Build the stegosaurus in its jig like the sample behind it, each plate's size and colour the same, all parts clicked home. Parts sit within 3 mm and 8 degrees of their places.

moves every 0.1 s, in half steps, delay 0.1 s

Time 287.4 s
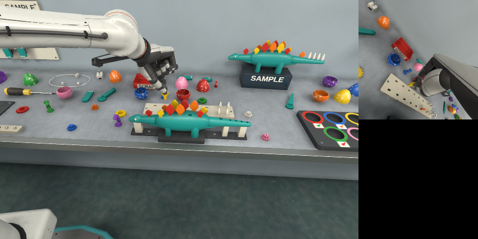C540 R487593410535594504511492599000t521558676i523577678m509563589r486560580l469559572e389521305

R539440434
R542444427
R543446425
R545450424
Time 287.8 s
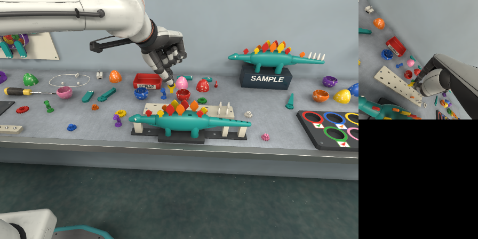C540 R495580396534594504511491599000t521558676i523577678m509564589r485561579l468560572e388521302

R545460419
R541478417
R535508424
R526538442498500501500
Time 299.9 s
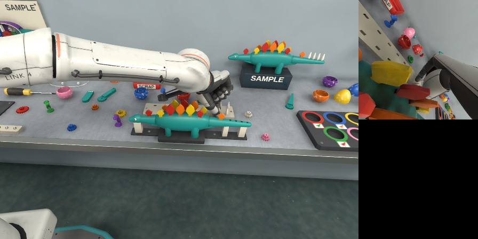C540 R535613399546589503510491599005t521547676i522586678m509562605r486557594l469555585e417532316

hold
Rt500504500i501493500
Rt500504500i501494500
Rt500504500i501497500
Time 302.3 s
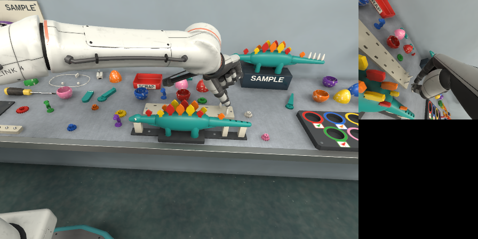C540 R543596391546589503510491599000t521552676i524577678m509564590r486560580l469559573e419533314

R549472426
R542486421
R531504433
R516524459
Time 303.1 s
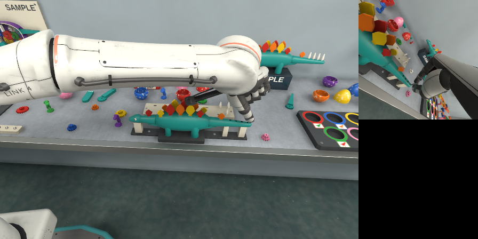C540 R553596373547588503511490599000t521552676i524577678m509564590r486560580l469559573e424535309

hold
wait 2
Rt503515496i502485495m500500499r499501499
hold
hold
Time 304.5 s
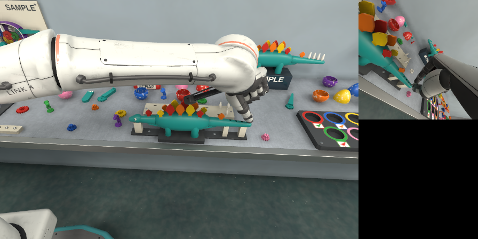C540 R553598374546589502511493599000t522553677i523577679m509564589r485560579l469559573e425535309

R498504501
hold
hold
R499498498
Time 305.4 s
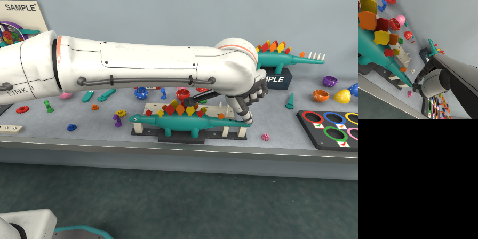C540 R553599373546589502511492599000t522553677i523577679m509564589r485560579l469559573e425535309

R497508500
R500508500
R499510498
R499514498
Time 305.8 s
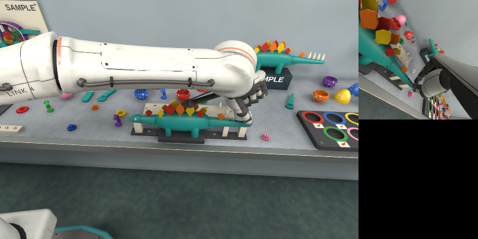C540 R553600374547588502511492599000t521553676i523577679m509564589r485560579l469559573e425535309

R499516498
hold
hold
R499504498t504511497i502489496
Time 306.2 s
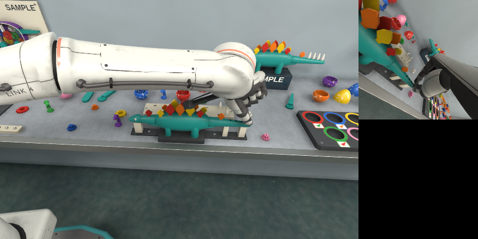C540 R553601374547588502511492599000t521553676i523577679m509564589r485560579l469559573e425535309

R497498500t501504499i500496499
R498498501t500499500i500501500
R497498500t500499500i500501500
R497496500t500498500i500502500
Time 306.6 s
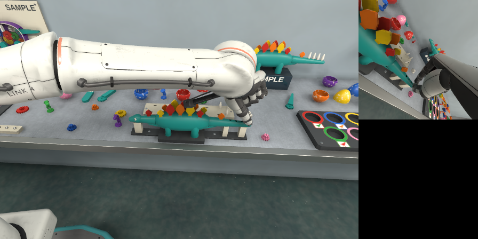C540 R553600374546589502511492599000t521551677i523579679m509564589r485560579l469559573e425535309

R499494498t500498500i500502500
R500490500t500495499i499507499m500499502r500499502l500499502
R498482501t500496500m500500503r501496504l500500504
R497464502t500498500i499505500m500498509r500498508l501497507
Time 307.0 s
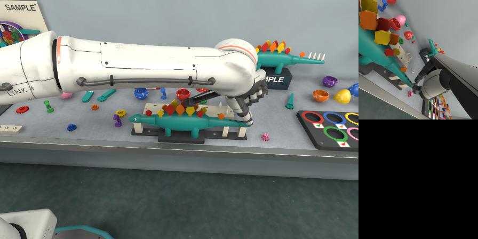C540 R553598374546589502511492599006t521547676i522584678m509564591r486559582l469559575e425535309

R493452508t501500500m500499506r500499506l501499504
R486464537m500499510r500500504l501498506
R476486570503500500500m500500508r500500503l501498504
R469510587m499500507r500500503l501498504
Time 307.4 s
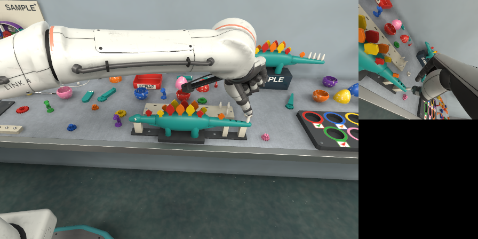C540 R550592382546589503511492599006t521547676i522586679m509562602r486557589l470556582e424535312

R467526581r500500503l500500502
R467546572502498499500i500499500r500500503l500500502
R470560556m500500501r500500503
R481560530
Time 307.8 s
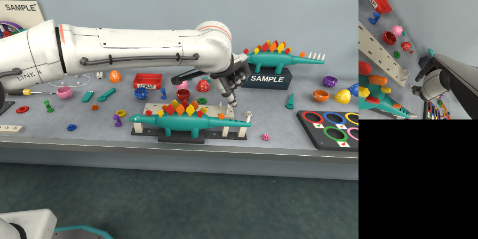C540 R544601397546589503510491599006t521547676i522586679m508562605r486557593l469555585e422535317

R490546510
R496524501
hold
R499498498
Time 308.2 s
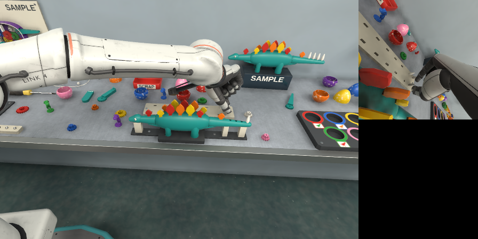C540 R543608399546589503510491599005t521547676i522586679m509562606r486557594l469555585e422535318

hold
hold
hold
R500510500
R500520500
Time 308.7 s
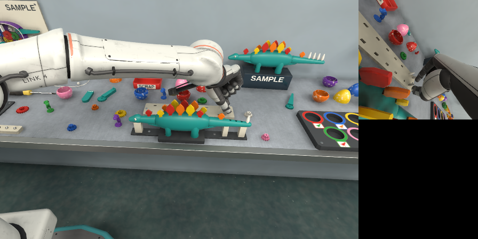C540 R543609399546589504510491599005t521547676i522586679m509562606r486557593l469555585e422536318

R499524498
R499516498
R497508500
hold
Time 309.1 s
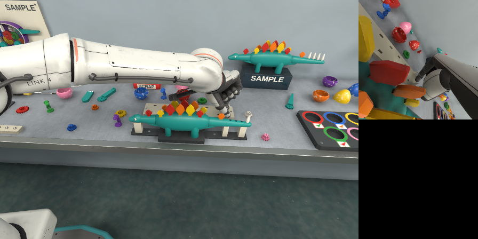C540 R543613399546589503510491599005t521547676i522586679m509562606r486557594l469555585e423536318

hold
Rt500501501i500496500
Rt500503501i501494500
Rt500504500i501493499
Rt500506500i501493500
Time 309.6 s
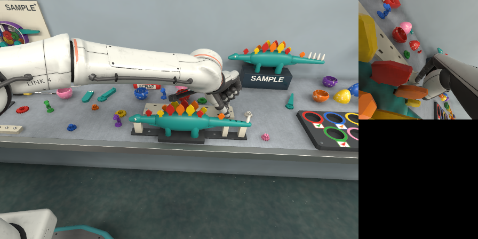C540 R543613399546589504510491599001t522549677i523581679m509562606r486557594l469555585e423536318

Rt500506500i501494500
Rt500503499i500497499
Rt501507497i501492496m500500497r500500498l501501497
Rt501513495i502487494m500499495r500500496l501501496
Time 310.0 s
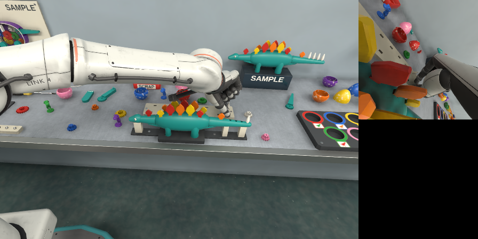C540 R543613399546589504510491599000t521551677i523578679m509562606r486557593l469555585e423536318

Rt502515495i503486494r500500496
R499498498m500500495r500500496l501501496
Ri502486495m500500495r500500496
Rm500500496r500501496l501501497
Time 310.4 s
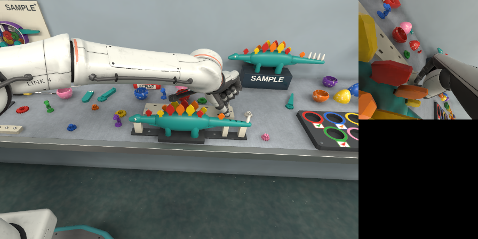C540 R543613399546589504510491599000t522552676i524577678m509562599r486557588l470557579e423536318

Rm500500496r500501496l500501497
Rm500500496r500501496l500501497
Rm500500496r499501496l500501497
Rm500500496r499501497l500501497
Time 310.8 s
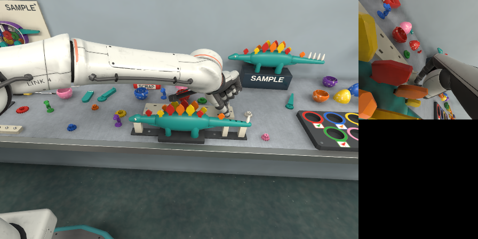C540 R543613399546589504510491599000t521552676i523577678m509562594r486558583l470558575e423536318

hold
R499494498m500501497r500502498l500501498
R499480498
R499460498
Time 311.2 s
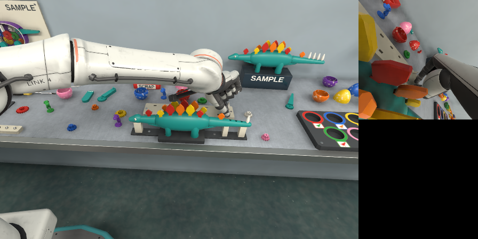C540 R543612399546589503510491599000t522552676i523577678m509563590r486560580l469560573e423536318

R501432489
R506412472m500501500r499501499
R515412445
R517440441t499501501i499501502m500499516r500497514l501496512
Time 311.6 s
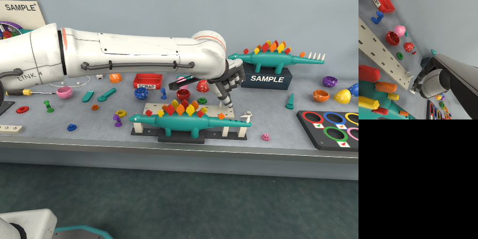C540 R544597395547588504510491599000t522556675i524572676m509564589r486560579l469560572e421534315

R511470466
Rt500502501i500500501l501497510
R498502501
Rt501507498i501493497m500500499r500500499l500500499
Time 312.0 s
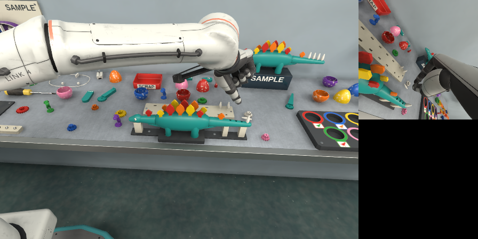C540 R546592388546589504510491599000t521556677i523575679m509562605r486557593l470555584e422534313

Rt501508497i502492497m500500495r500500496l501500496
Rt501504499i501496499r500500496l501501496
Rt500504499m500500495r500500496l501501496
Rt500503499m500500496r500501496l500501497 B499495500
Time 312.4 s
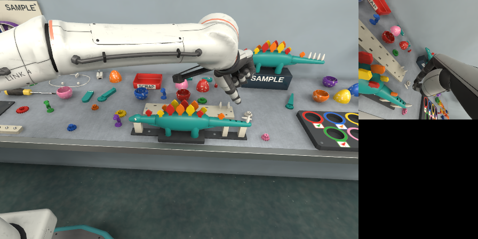C540 R546592388546589504510491599000t521556677i524574679m509562600r486557590l470556581e422534313

Rt500503499i500497499l500501498 B497484500
Rm500500499r500501499 B494469500
Rm500500501l500500501 B492457500
Rt500503499i500499500m500500502r500500501 B490448500
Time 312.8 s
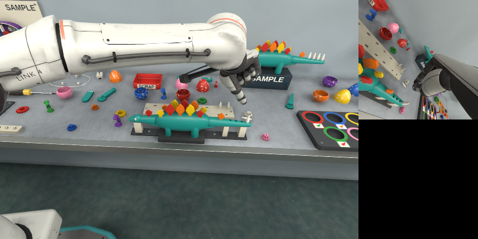C540 R555592388547588504510491599000t521555677i524572678m509562597r486558587l470557578e433534313

Rm500500503r500500502l501499502 B489443500
Rt501504498 B489442500
Ri501497499m500500499r499500500l501500500 B489444500
Rr500500498l500501499 B491450500
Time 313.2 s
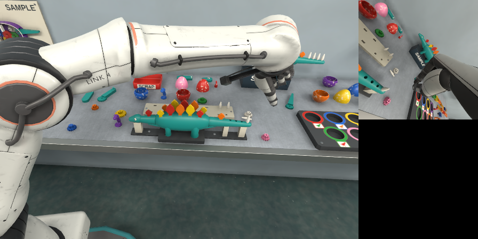C540 R580592386546589504510491599000t521556676i524574679m509562600r486558589l470556580e459534311

Rt500504499m500500498l500501498 B493461500
Rr500501498 B495473500
Rm500500499 B497488500
hold
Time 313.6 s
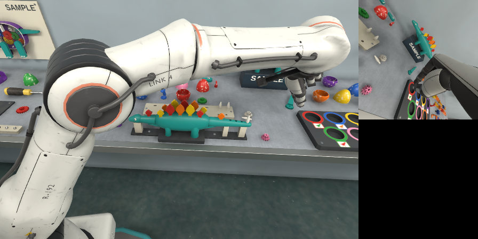C540 R596592385546589504510491599000t521556676i524573678m509562598r486558586l470557578e471534310

Rt500503499m500500499
R500498500
hold
Ri500498499
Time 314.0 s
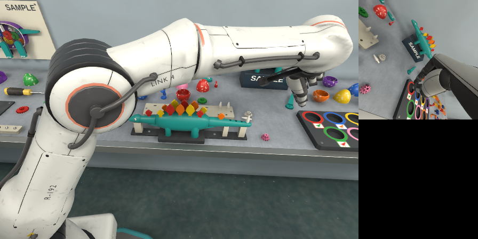C540 R596592385546589504510491599000t521556676i524573678m509562597r486559586l470557578e471534310

hold
hold
hold
R490502503500514503500
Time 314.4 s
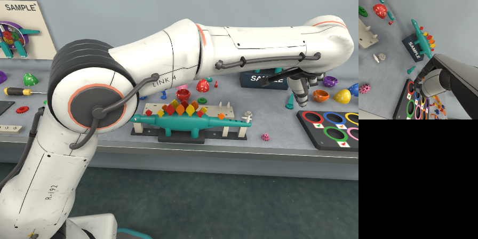C540 R596592385546589504510491599000t521556676i524574678m509562597r486559586l470557578e471534310

R479504509499530508500
R473504514499540511500
R473506514500546513500
R470506513501548512500
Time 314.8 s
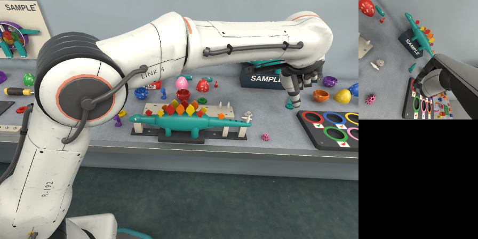C540 R591594386538592492537493592000t521556676i524574678m509562597r486559586l470557578e466532312

R470506513503548510500
R468504515503550510500
R467508513504550512500
R469508512506552511500
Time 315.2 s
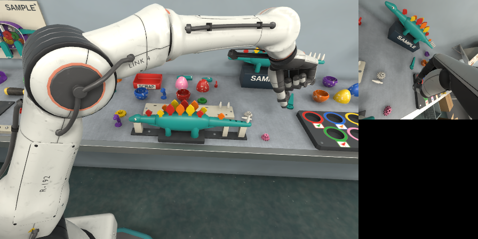C540 R584596389524596483569495572000t521556676i524574678m509562597r486559586l470557578e462531315

R470508511506554511500
R469508512507554509500
R467510510507554509500
R466510509510554510500
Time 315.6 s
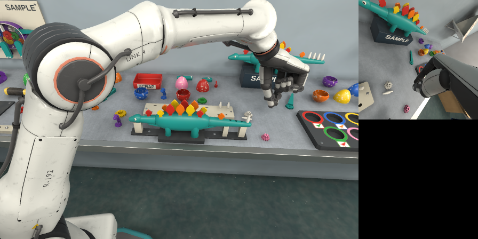C540 R576598391509598483592498539000t521556676i524574678m509562597r486559586l470557578e461532320

R468508507512554509500
R466508509511554507500
R465510507512554506500
R465512507512554506500
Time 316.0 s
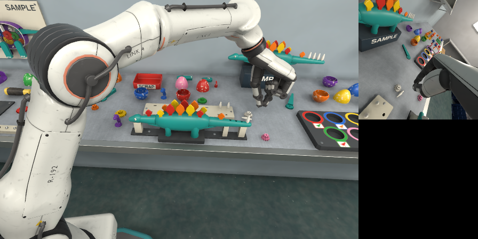C540 R569601394499600492600501499000t521556676i524574678m509562597r486559586l470557578e460533323

R464510506512554503500
R469520506510546503500
R480532503504526502500
R490532500501512502500
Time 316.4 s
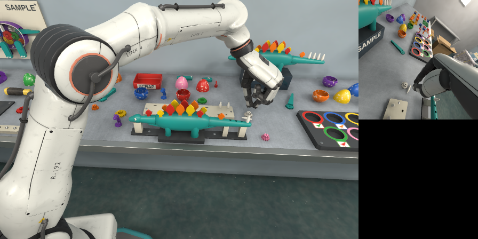C540 R563605395496600500595504468000t521556676i524574678m509562597r486559586l470557578e460534326

R496516498
hold
hold
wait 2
R497512500
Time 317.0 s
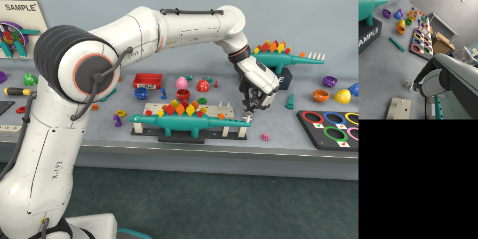C540 R563608395496600501594504467000t521556676i524574678m509562597r486559586l470557578e460534327

R497526500
R498528497
R499516498
R499506498
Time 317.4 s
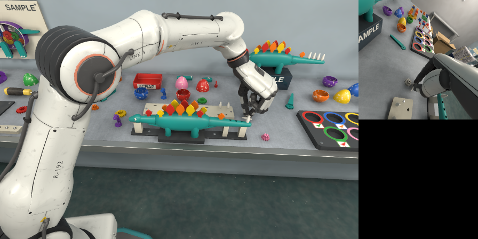C540 R563613395495600500594504467000t521556676i524574678m509562597r486559586l470557578e461534327

hold
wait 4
R498496497
hold
hold
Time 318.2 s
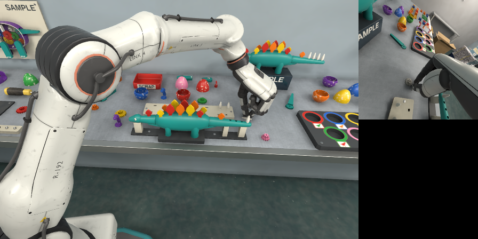C540 R563613395496600501594504467000t521556676i524574678m509562597r486559586l470557578e461534327

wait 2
R499500498
R499502498
R499502498
R497502500
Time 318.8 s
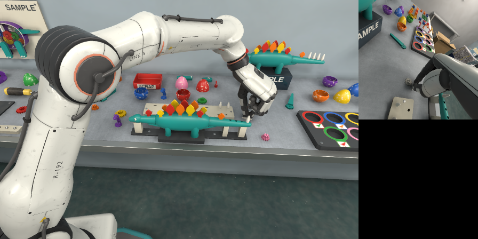C540 R563614395496600501594504467000t521556676i524574678m509562597r486559586l470557578e461534327

R497502500
hold
R499500498
hold
